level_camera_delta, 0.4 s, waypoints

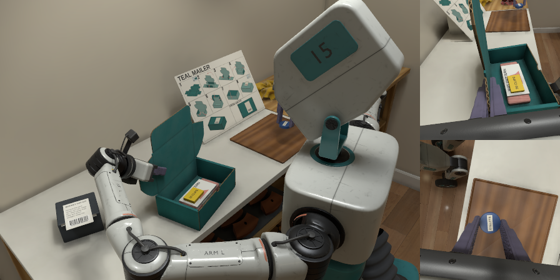R 259 695 1239, -11 99 -13, -75 0 66, 44. L -185 654 896, 40 61 68, 86 0 -50, 3. Base. Camera 1606, -3 52 85, 100 5 0

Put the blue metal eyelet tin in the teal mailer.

R420490450500489501497 L500500499500501500498 B500500500
